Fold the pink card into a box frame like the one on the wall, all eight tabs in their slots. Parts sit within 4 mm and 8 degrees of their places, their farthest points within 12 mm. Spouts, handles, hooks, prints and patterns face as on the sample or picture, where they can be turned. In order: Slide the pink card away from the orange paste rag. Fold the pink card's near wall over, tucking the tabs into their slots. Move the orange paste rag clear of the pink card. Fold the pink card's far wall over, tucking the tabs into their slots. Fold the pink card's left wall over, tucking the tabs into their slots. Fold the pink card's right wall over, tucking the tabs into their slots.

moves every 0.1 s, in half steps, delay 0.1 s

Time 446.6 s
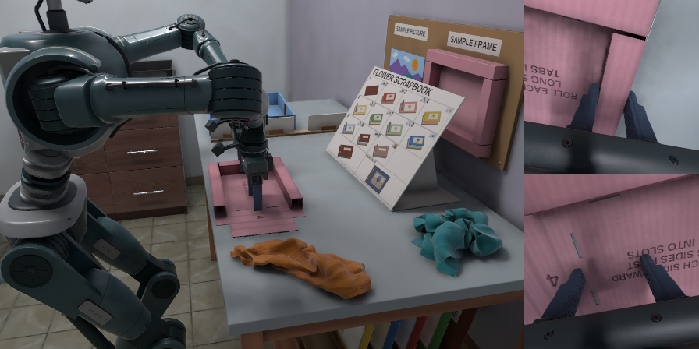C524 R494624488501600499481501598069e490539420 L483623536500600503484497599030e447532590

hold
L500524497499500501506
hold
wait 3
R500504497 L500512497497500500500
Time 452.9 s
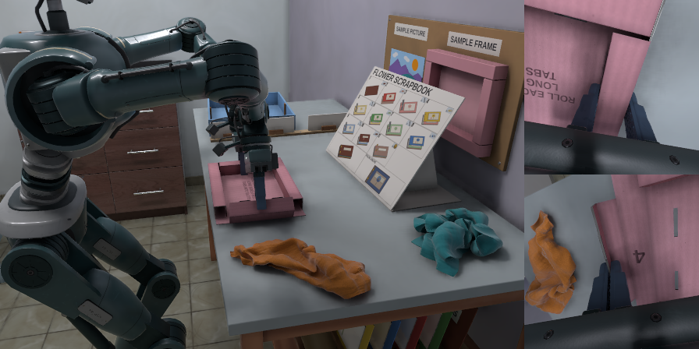C524 R498615464507589455485546588001e489531420 L484625536501600500485500599029e447534591

R496506527474500495500
R500504503482498496500
R504506479489498497500
R506512464489500497500
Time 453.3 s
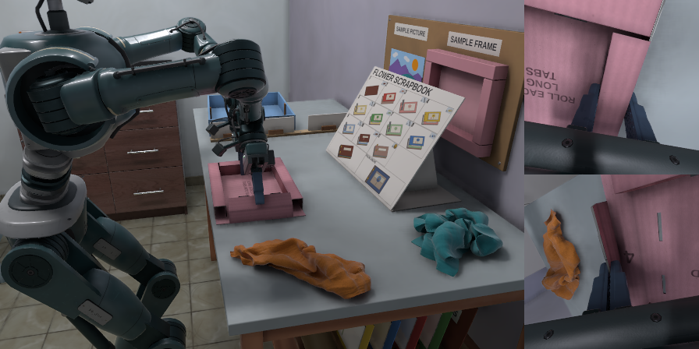C524 R497615467510578439487562577001e490533437 L484625536501600500485500599029e446534591

R508522463484500496500
R506530473479498496500
R505524486482498496500
R503510497489500497500
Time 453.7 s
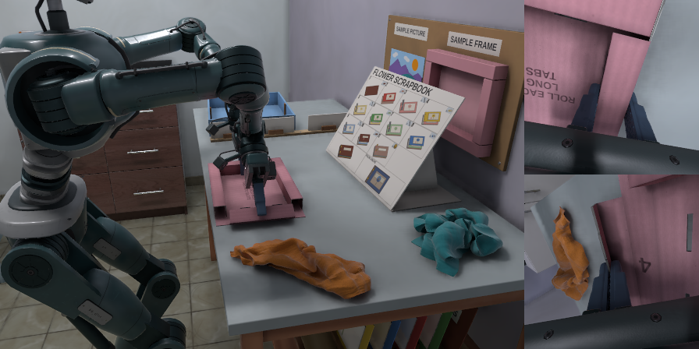C524 R498619460512570429488572569001e491535439 L484625536501600500485500599029e446534591

R500480511501500499500
R498452526513498501500
R495446543517498502500
R494456552517498502500
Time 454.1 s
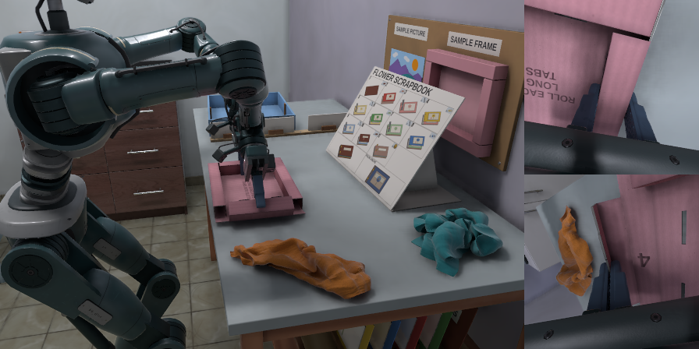C524 R498613464511572432488569571001e490533440 L484625536501600499485501599029e446534591

R494474547516500501500
R497488533511500500500
R502498504507498501500
R507506481506498500500
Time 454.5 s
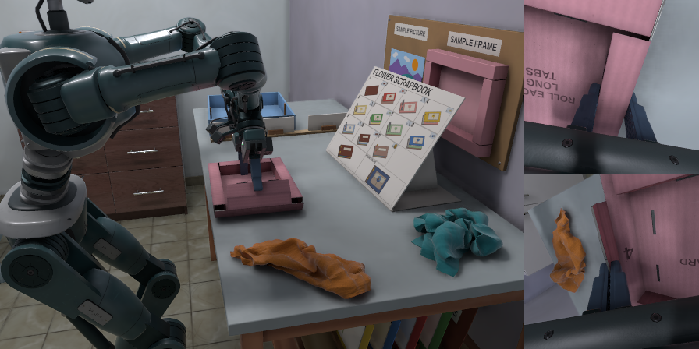C524 R496608472510579439487562578001e490530440 L484625536501600499485501599029e446534591

R508516469506500500500
R508522472503500500540
R505516483500498500540
R504506496500498500540
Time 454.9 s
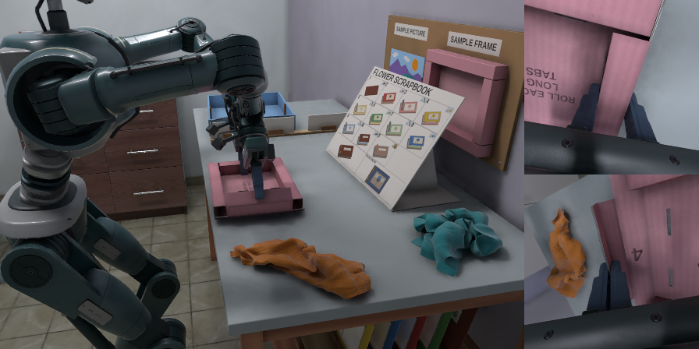C524 R498611466510581442487559579006e490530433 L484625536501600500485500599029e446534591

hold
hold
hold
hold
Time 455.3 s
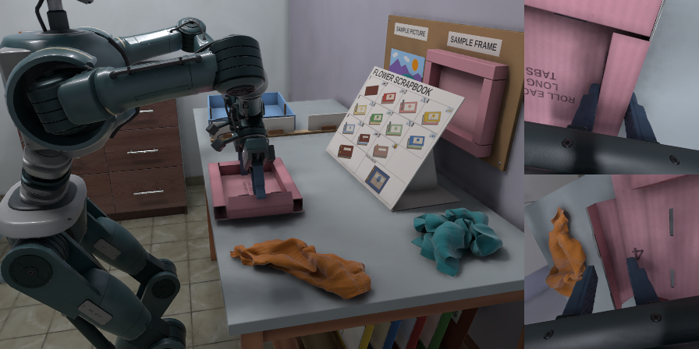C524 R498611466510581442486559579041e490530433 L484625536501600500485500599029e446534591

hold
R503506500504502501529
R503524497528502505500
R503542497554500510500
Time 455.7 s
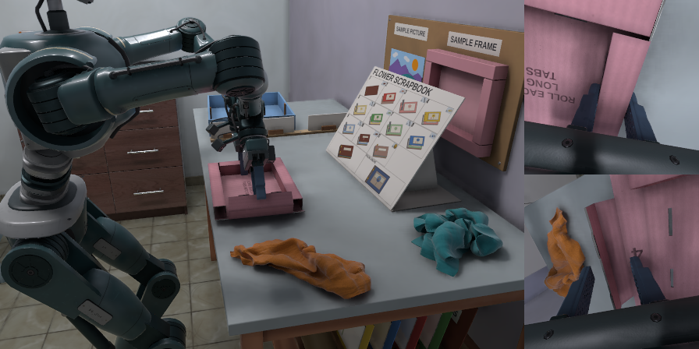C524 R498612466509583445486556582050e490530432 L484625536501600500485500599029e446534591

R502544504560498510500e483520390
R502536513555500509500e478522404
R500526520553500509500e474526412
R499520521553500509500e470530419
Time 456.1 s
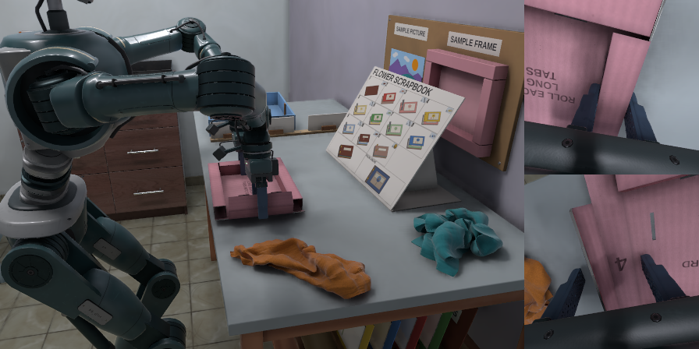C524 R497621467503599485483516597070e487535410 L484625536501600500485500599029e446534591

R499508521551500510500
R498496523550500509500
R501486523545500507500
R501480523541500506500
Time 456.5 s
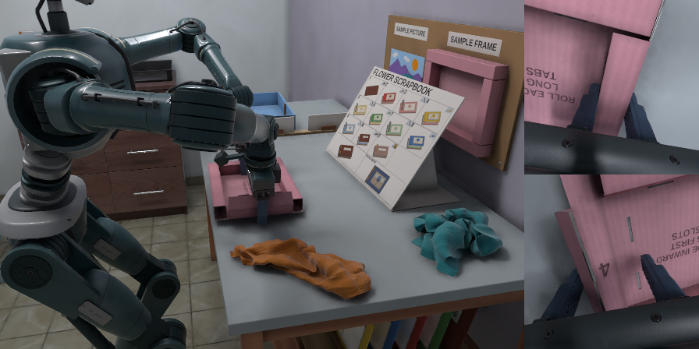C524 R497622471497598518483482597070e480541394 L484625536501600500485500599029e446534591

R499476524537502508500
R499474524536500506500
R498476526533500506500
R498478526530500506500
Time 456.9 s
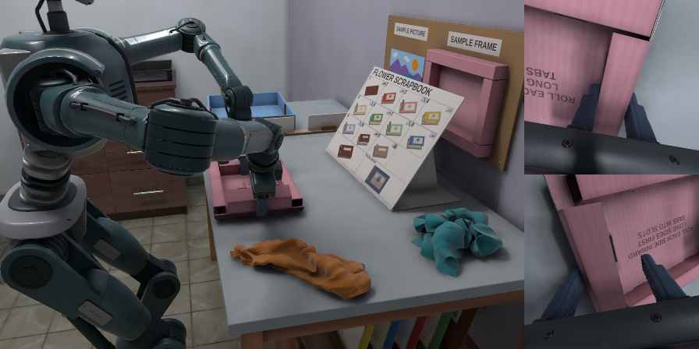C524 R496616475492589545485454587071e474545384 L484625536501600500485500599029e446534591

R499486521526500505500
R500494514517500502483
R503504503500500500500e503494503
R504510496486500498500
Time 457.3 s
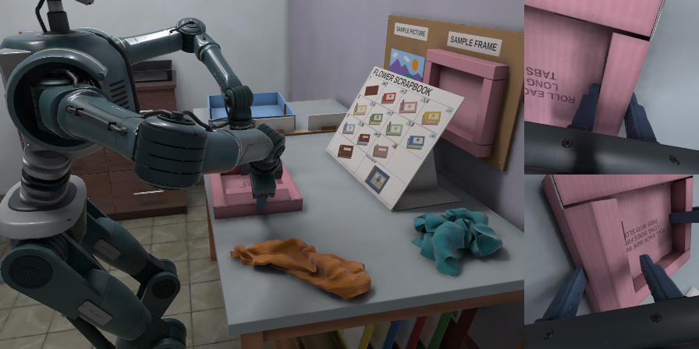C524 R495613479490579560487439578063e471548381 L484625536501600500485500599029e446534591

R503508500
R501506501494500500500
hold
hold
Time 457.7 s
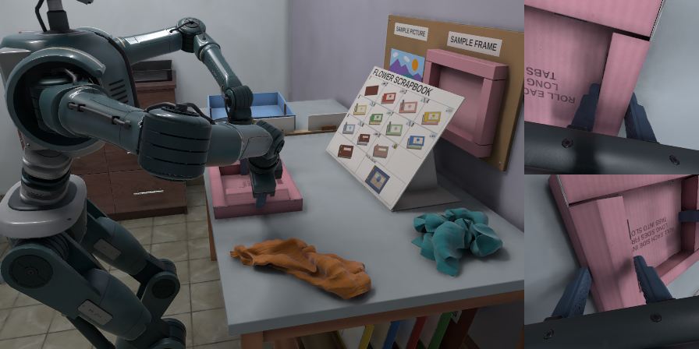C524 R496614478491583555486444582054e472546383 L484625536501600499485501599029e446534591

hold
hold
R501512499487500499491
R501522493472500498488
R503522491466500495500
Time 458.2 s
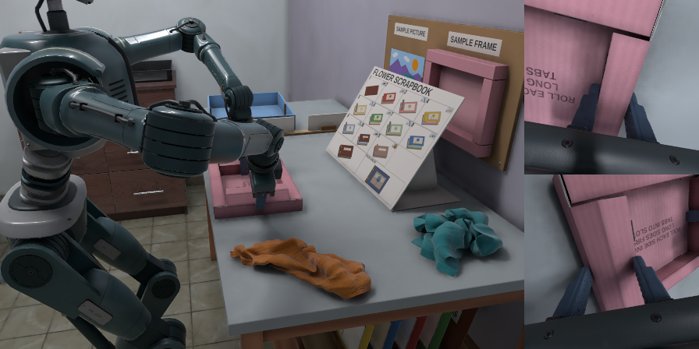C524 R496615477492587549485450586047e473546384 L484625536501600499485501599029e446534591

R503522489466500495500
R504518484466500495500
R505512486469500495500
R505506491480500498500
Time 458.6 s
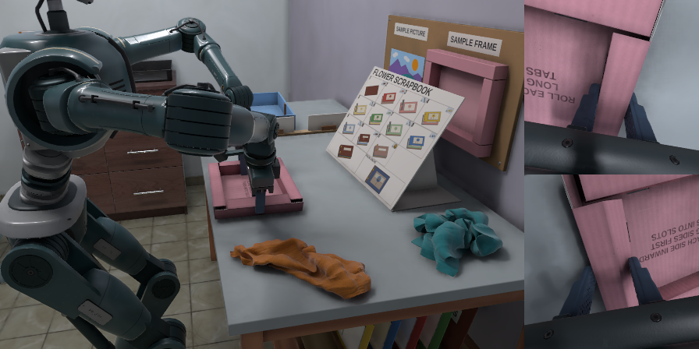C524 R496619474496597525484474595042e479542392 L484625536501600499485501599029e446534591

hold
hold
R501502501500500500484
hold
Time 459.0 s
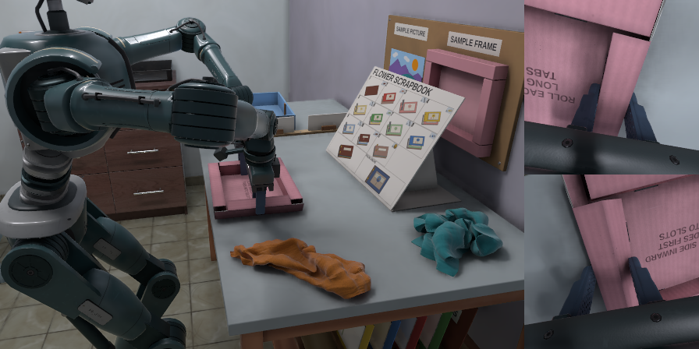C524 R496619474496598520483480597042e481540395 L484625536501600499485501599029e446534591

hold
hold
hold
R500506511490500499500
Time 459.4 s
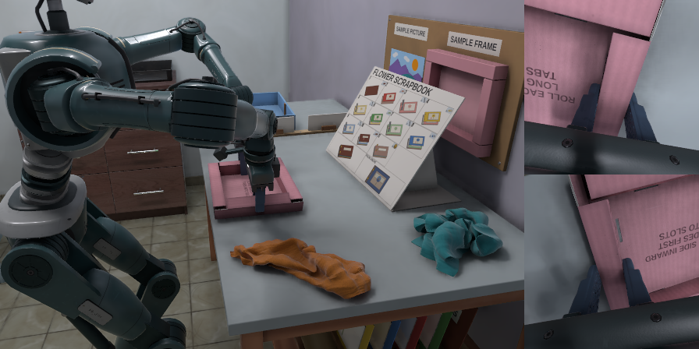C524 R496619473497598520483480597027e481540394 L484625536501600499485501599029e446534591

R499510518480500498500e528484557
R499516521476500496500
R498522520477500498500
R499530516484500499500 L497530503
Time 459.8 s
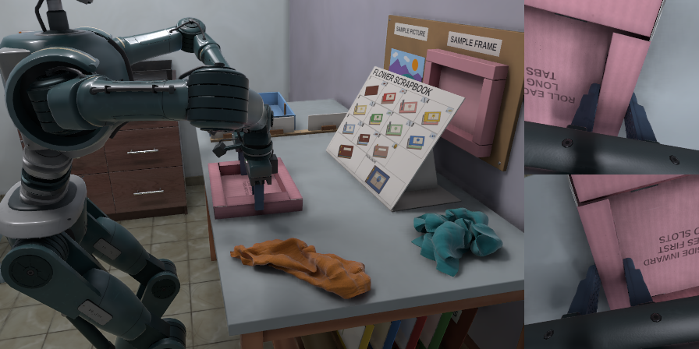C524 R496620476500600505483495598029e485537403 L484625536501600499485501599029e446534591

R499540513494498500500
R500540506500500500500
R501538501500500500506
R500532500
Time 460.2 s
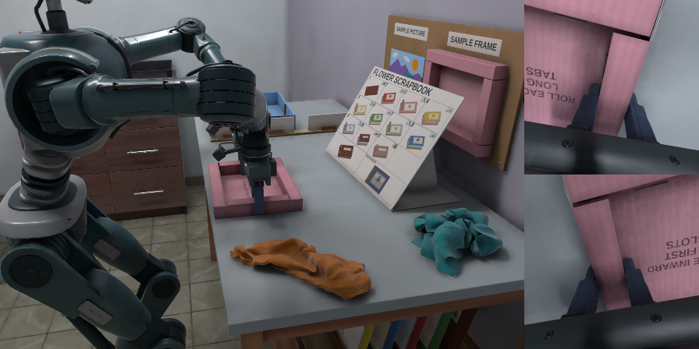C524 R496624476502600496483504598030e487538411 L484625536501600499485501599029e446534591

hold
R500522500500500503500
hold
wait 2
R501510501500500503510 L499514501501500501510
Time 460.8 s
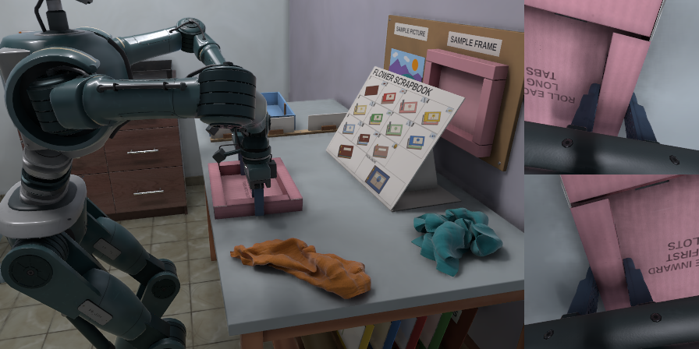C524 R496624476502600497483503599029e487538410 L484625536501600499485501599029e446534591

R501498501499500501540 L499498501501500501540
R501482501 L500480497
R501466501 L501464499
R500446500 L500446500
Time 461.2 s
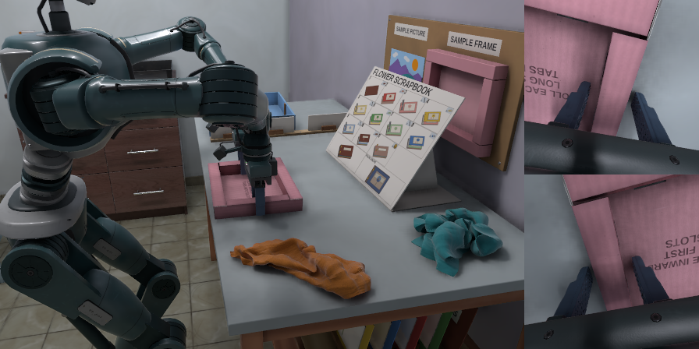C524 R496622476501600496483504598054e487537410 L483623536500600500485500599056e446533591

R499436501 L499434501
R497426500 L496426499e483456506
R491422497 L491424497e482454505
R487426496 L486424498
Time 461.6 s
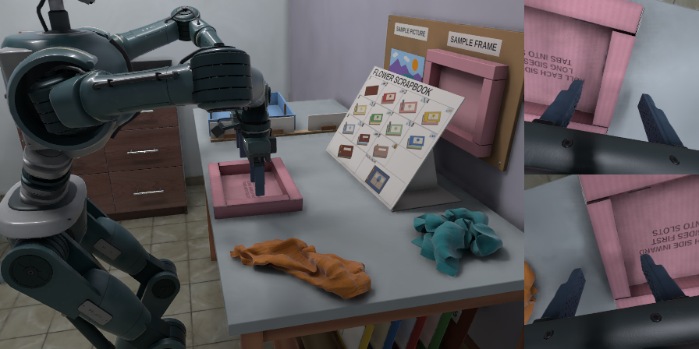C524 R496606476501600496483504598069e485531408 L483607536500600500485500599069e443525593

R484436496 L484434499
R484450496 L484450499
R487464499 L486466498
R492482500 L493482499
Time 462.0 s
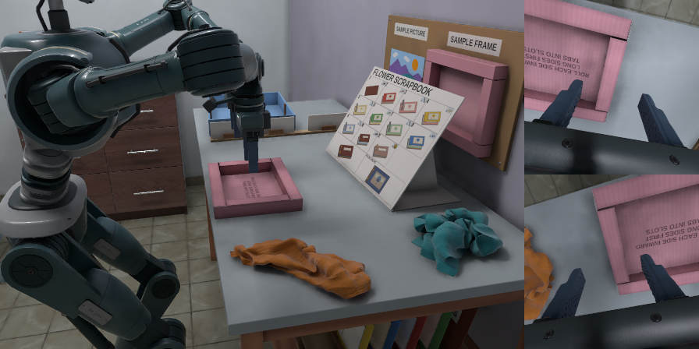C524 R492593475501600496483504599069e483524405 L480594536500600500485500599069e438518595

Re497492500
L500502500
hold
hold
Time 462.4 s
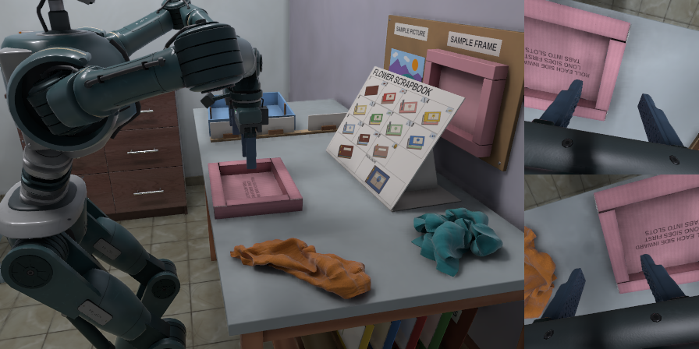C524 R492592475501600496483504599069e482523404 L479593535500600500485500599069e437517595

hold
hold
R500502500 L500504500
hold
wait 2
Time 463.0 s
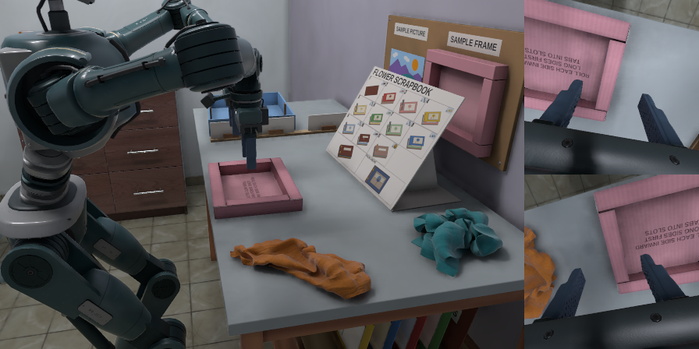C524 R492592475501600496483504599069e482523404 L479593535500600500485500599069e437517595

hold
hold
hold
hold
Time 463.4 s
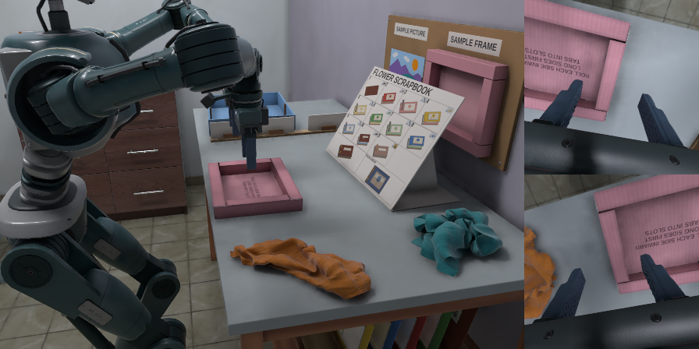C524 R492592475501600496483504599069e482523404 L479593535500600500485500599069e437517595

hold
hold
hold
hold
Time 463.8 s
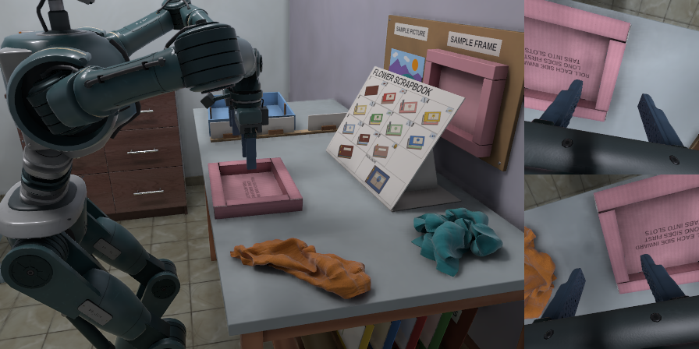C524 R492592475501600496483504599069e482523404 L479593535500600500485500599069e437517595

done
